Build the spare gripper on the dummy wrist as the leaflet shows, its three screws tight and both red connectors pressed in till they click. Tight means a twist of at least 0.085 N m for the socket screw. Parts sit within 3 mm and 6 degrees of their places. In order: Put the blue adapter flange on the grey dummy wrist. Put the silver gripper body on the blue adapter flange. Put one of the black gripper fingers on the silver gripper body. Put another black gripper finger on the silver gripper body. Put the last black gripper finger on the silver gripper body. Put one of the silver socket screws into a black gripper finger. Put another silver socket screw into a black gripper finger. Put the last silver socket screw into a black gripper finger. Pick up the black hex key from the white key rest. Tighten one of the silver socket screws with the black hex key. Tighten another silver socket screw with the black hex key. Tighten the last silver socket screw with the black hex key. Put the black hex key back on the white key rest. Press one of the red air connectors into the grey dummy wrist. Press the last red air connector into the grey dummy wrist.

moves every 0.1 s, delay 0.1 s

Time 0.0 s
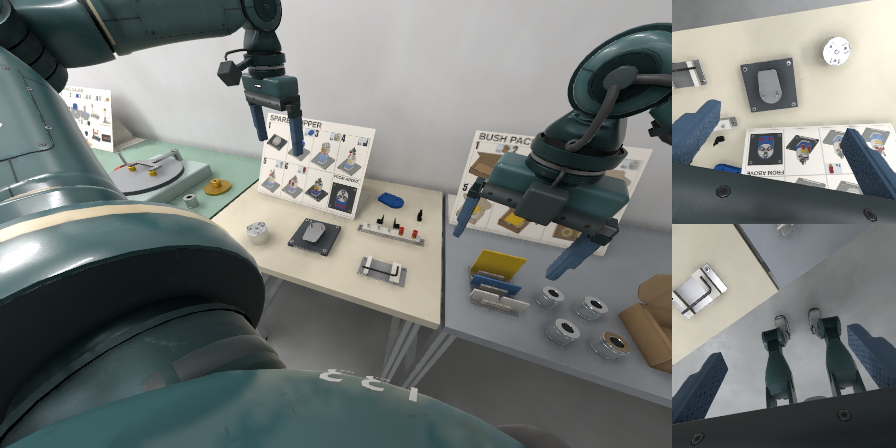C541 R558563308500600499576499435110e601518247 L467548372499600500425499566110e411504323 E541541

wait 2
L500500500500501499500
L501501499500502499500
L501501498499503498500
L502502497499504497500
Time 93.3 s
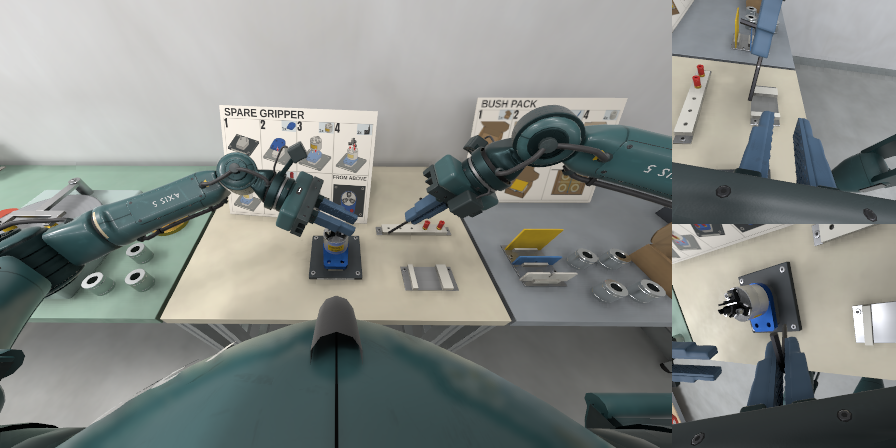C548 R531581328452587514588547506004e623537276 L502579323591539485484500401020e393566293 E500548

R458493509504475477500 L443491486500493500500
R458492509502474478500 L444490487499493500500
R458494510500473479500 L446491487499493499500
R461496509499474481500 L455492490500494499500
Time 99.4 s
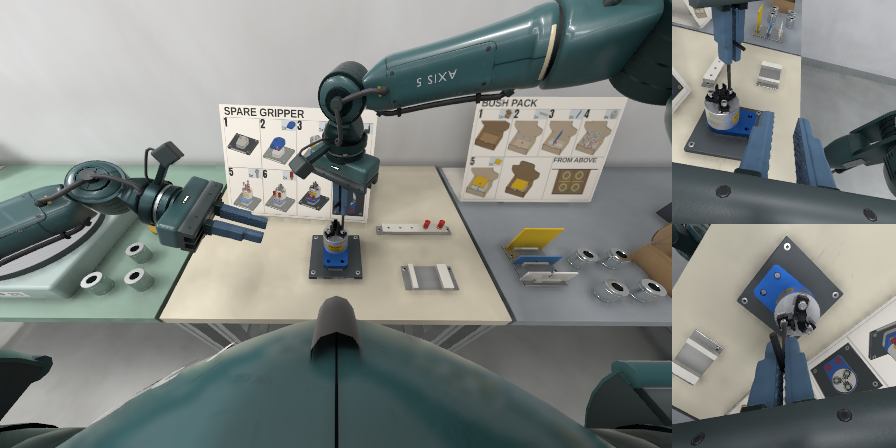C548 R501583334501600500413501549004e569507308 L467572314592539500500500400020e367552259 E500548

R502500500500439500500e506510503
R501500501500439500500
R501500501501439500500
R501501501500440500500
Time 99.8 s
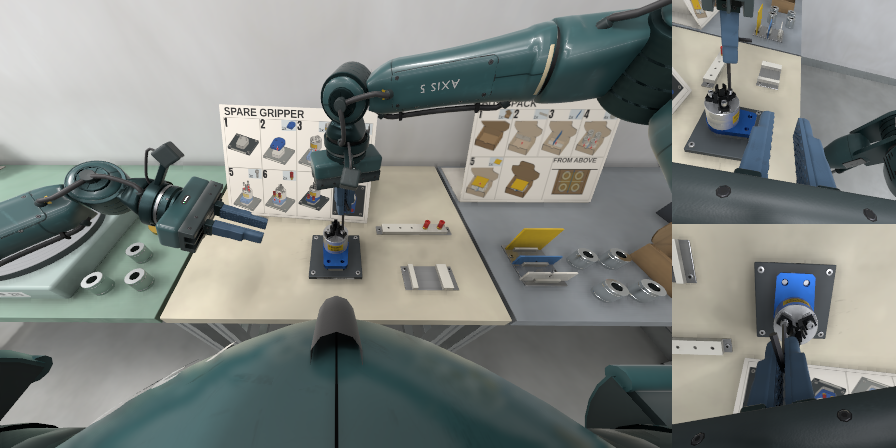C548 R502583334500600500407500464004e571512310 L467572314592539500500500400020e367552259 E500548

R501500501500439500500
R501500501500439500500e503508502
R501500501500439500500
R500500501500439500500
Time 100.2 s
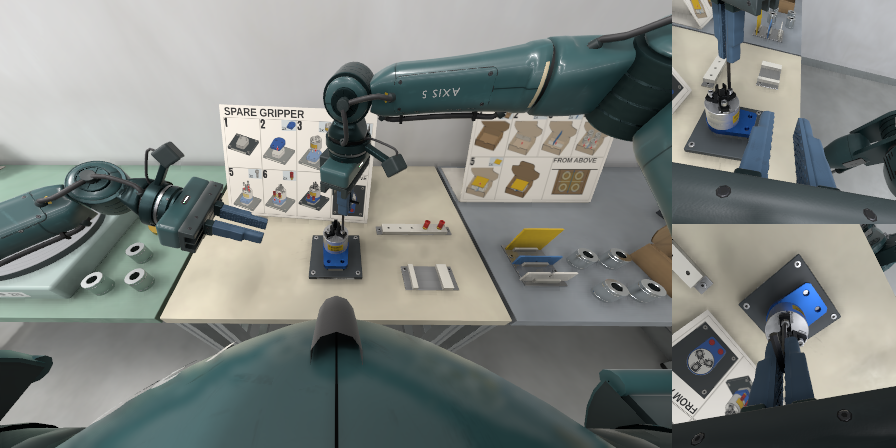C548 R502583335500600500468500405004e573517311 L467572314592539500500500400020e367552259 E500548

R500500502500439500500
R500500502500439501500
R500500501500439501500e502507501
R499500501500440500500
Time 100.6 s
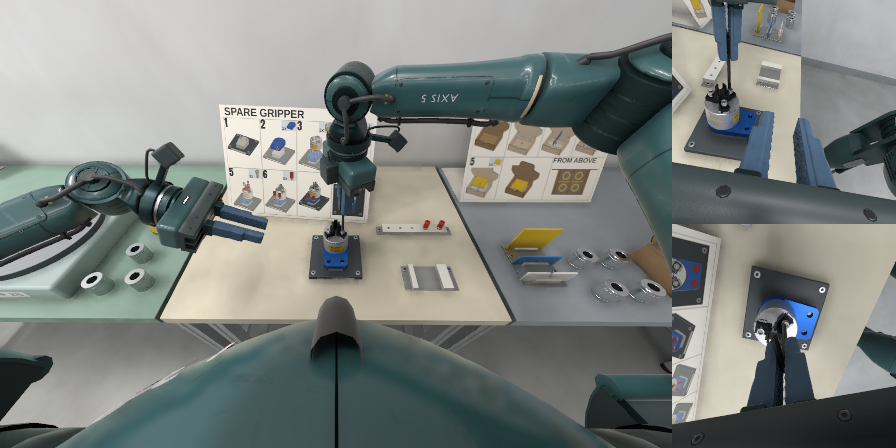C548 R502583335499600499553499415004e574521312 L467572314592539500500500400020e367552259 E500548

R498500500501439500500
R498500500500438500500
R499501500500439500500
R499500500500439500500e499504501
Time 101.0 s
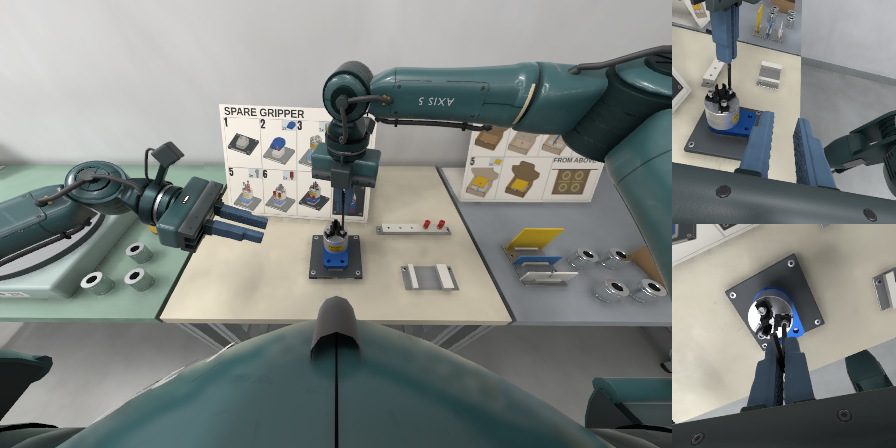C548 R502583335500600498599500487004e574524313 L467572314592539500500500400020e367552259 E500548

R499500500500439500500
R499500500500444500500
R499501500500464500500
R500502500
